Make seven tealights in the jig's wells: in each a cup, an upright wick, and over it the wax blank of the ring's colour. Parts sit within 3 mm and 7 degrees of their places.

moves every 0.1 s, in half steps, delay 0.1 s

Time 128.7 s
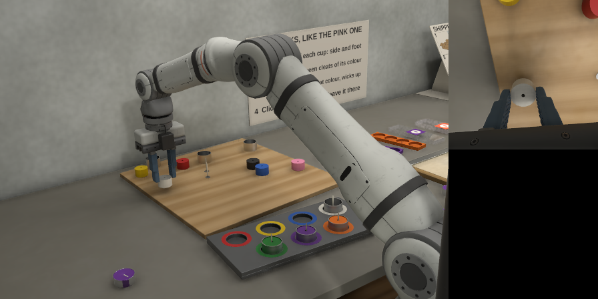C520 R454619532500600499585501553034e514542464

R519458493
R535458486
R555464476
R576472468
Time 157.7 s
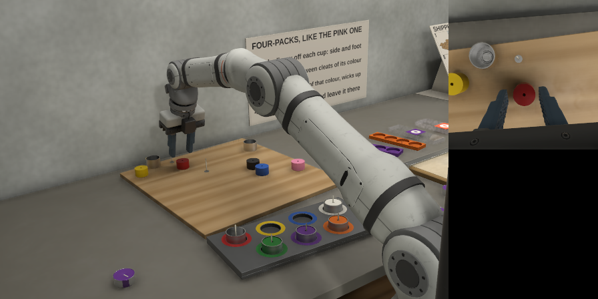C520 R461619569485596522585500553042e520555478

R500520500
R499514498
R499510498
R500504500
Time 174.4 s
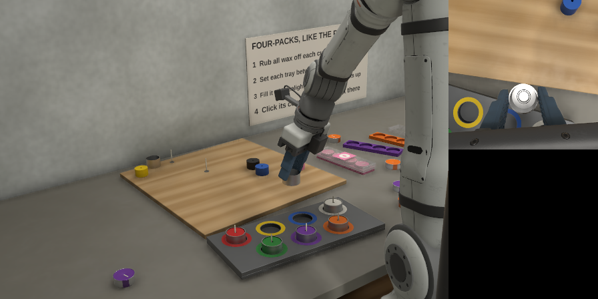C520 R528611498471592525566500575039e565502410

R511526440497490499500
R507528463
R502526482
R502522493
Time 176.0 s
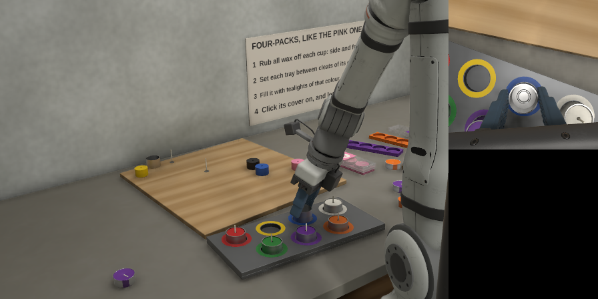C520 R530624486470593523562500578039e564502411

R500506500
hold
hold
hold
R500500500500498500509
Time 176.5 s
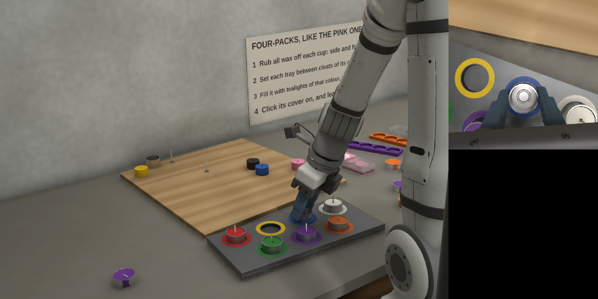C520 R530625486470593523562500578039e564502413

hold
hold
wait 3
R500494500
R500486500
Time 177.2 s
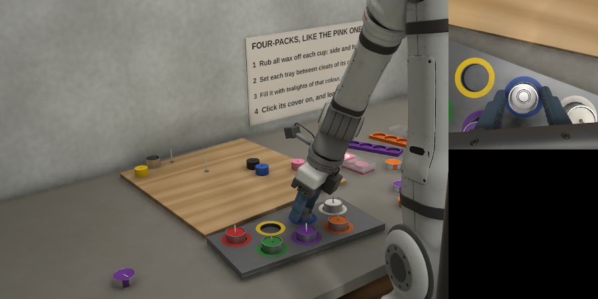C520 R530625486470593523561500579048e564502413

R500476500
R500468500
R496464506500502500500
R491462514499502498500
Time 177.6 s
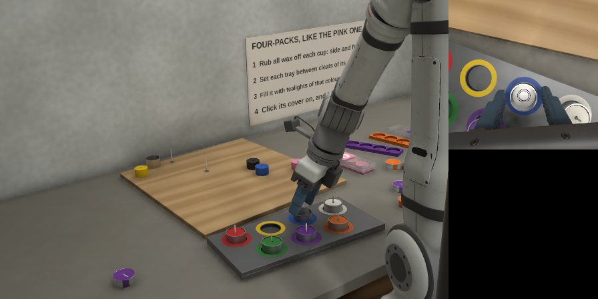C520 R530621486470593523561500579048e565501409

R477466530497504497500
R467474547496506495500
R456484564493508494500
R447492574493510492500
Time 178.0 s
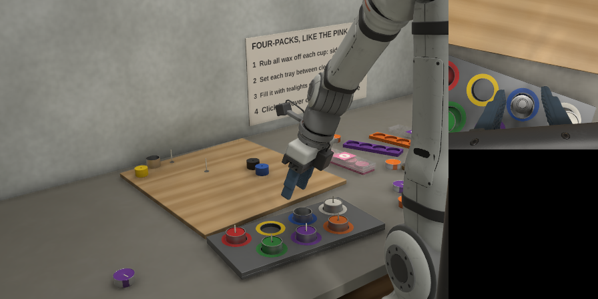C520 R526614492473594522564500577048e564502410

R444498582492512490500
R440500583492512490500
R442500583493512492500
R442498583491510493500
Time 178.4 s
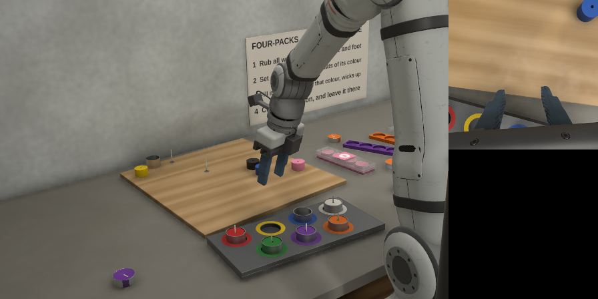C520 R515613508481597518570500572048e557505427

R443498584491510493500
R441500585491512493500
R440500583493512492500
R442500583493512492500
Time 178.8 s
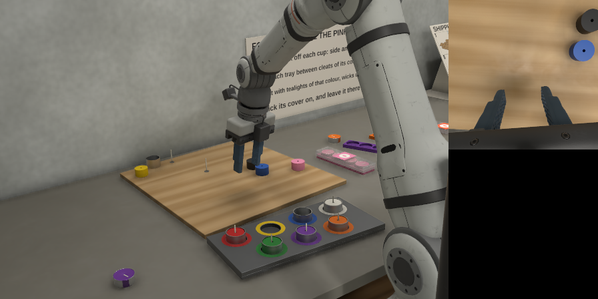C520 R503612525488599512575501566048e546512444

R442500583491510493500
R442500583491512493500
R442502583492512495500
R445506579492510495500
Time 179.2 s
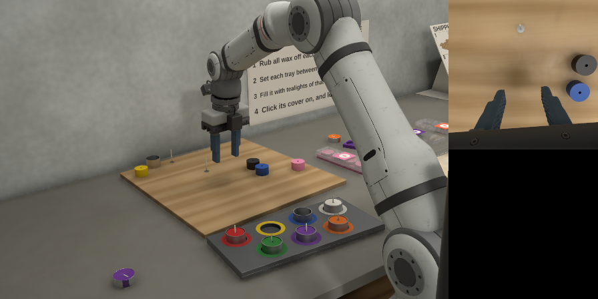C520 R490612542495600506580501560048e536526461

R452510570494508496500
R462512556494508496500
R473510536
R485510521
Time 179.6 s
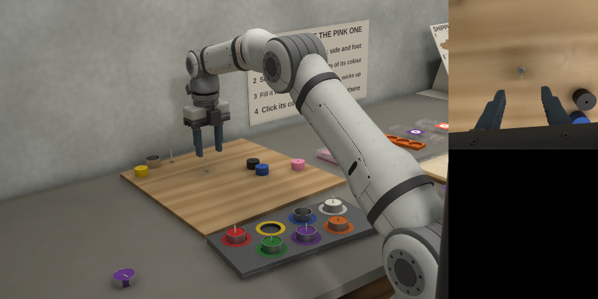C520 R480614556499600500584501554048e526546476

R495506508500500500500
R499504503
R501504502
hold
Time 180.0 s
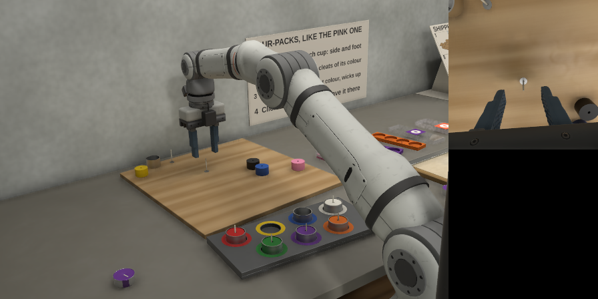C520 R478616559500600499585501553048e524552479

hold
R500506500500500500465
R500512500
R500516500
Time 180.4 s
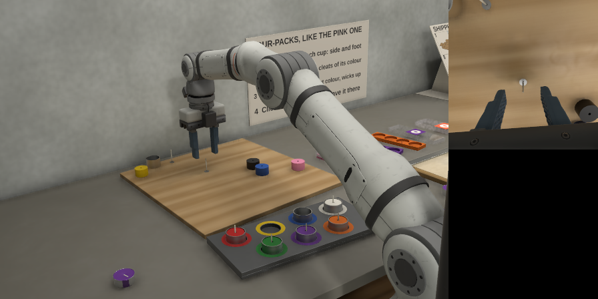C520 R478617559500600499585501553037e524552479

R500516500
R500514500
R500510500
hold
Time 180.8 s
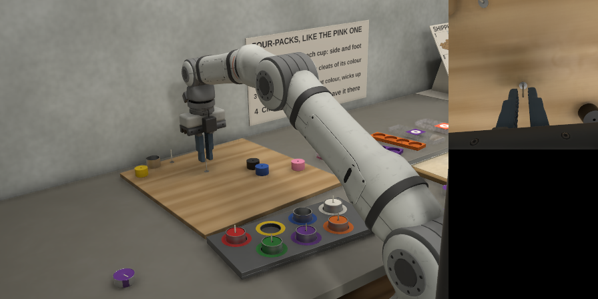C520 R478620559500600499585501553013e524553480

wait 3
R500500500500502500497
hold
hold
R502498499500500500497
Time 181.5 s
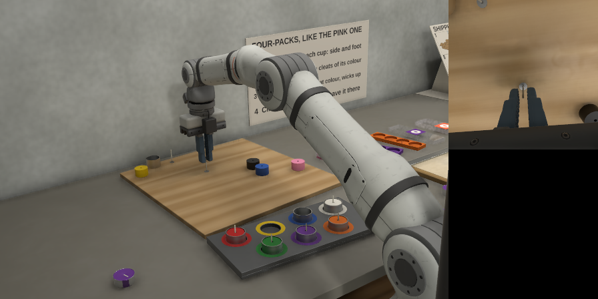C520 R478621559500600499585501553010e524553480

hold
R500498500500500500497
hold
R499494498
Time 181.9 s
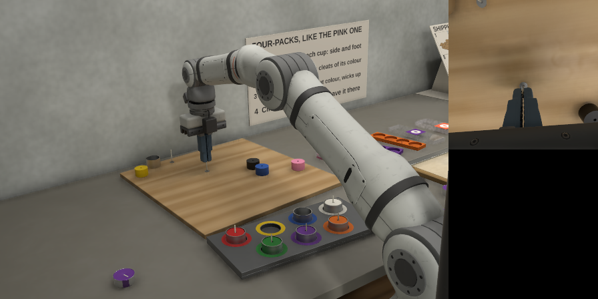C520 R478620559500600499585501553002e524553480

R499486498
R500474500
R502468499500500500507
R505460496
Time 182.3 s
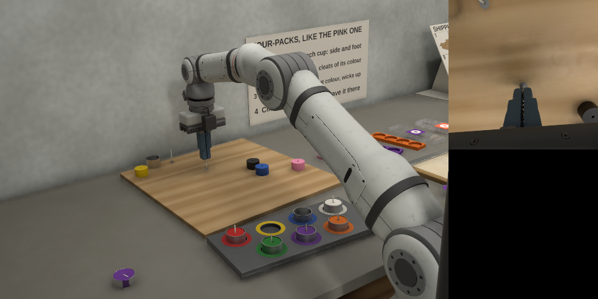C520 R478617559500600499585501553001e524552479

R507456491
R517458476
R527462459500500500507
R541468441
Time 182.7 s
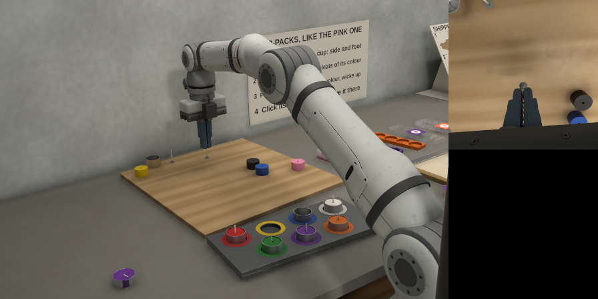C520 R480610557500600499585501553002e526547477

R551476427
R558486417
R560494412
R562500412
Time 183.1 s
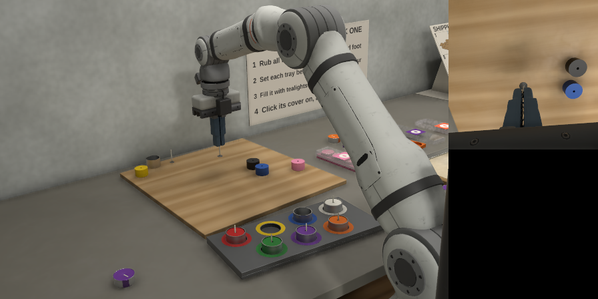C520 R490605543499600500585501553002e534529464

R562500412
R562500412
R560500412
R560500412
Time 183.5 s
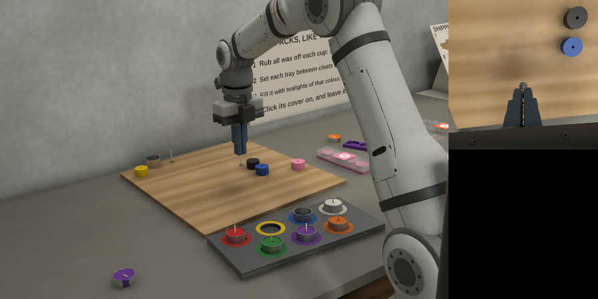C520 R503605525499600500585501553002e543515448

R560500412
R562502412
R561506414
R560512417
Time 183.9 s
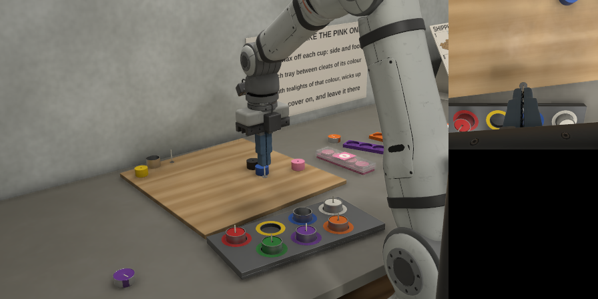C520 R516606507499600500585501553002e552507432

R558518417
R550522429
R540524444
R527524464
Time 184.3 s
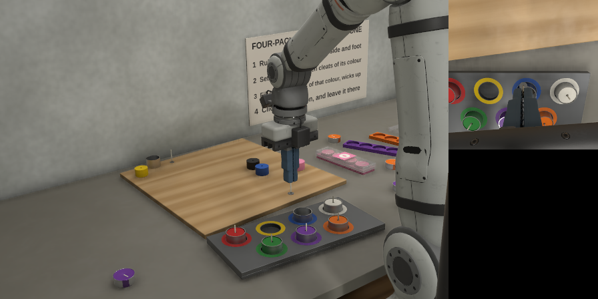C520 R527609490499600500585501553002e560503418

R515520477
R505514490
R501510497
hold
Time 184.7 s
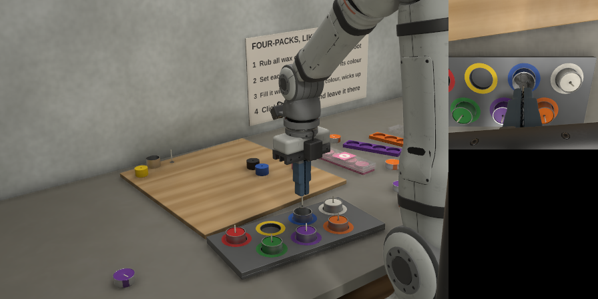C520 R531613485500600500585501552002e561502415

hold
hold
R500506500
R500512500
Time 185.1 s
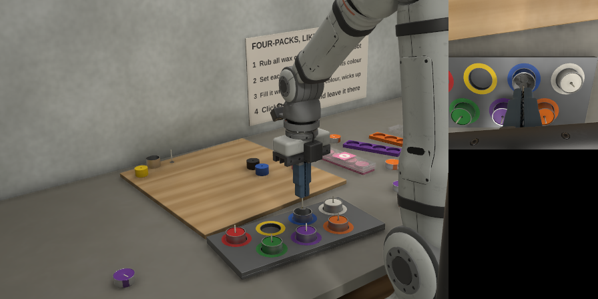C520 R531614485500600500585500553002e561502416

R500516500
R500516500
R500518500
R500518500
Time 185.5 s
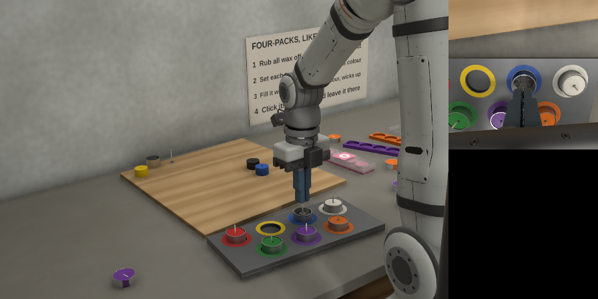C520 R531618485500600499585501552002e560503418

R500516500
R500514500
R500510500
R500506500
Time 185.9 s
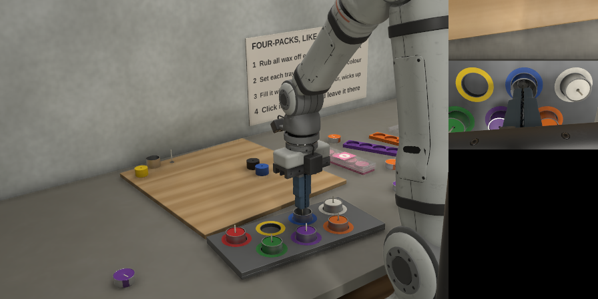C520 R531621485500600499585500552002e559503420

R500504500
hold
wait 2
R500498500500500500514
hold
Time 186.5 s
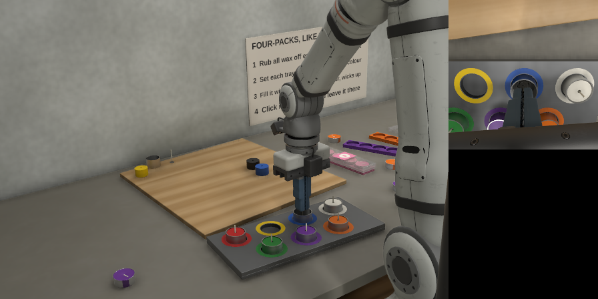C520 R531622485500600499585500552002e559503421

hold
hold
hold
hold
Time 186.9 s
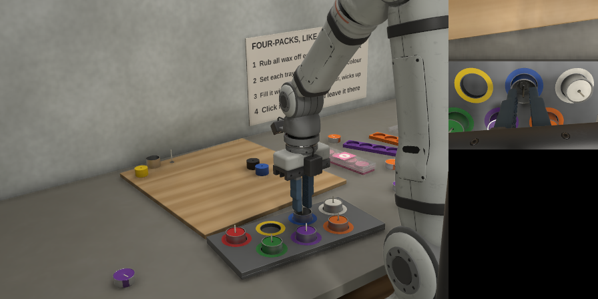C520 R531621485500600499585500552016e559503420

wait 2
R500494500500500500531
R500488500
R500478500
R501472502
R499470509
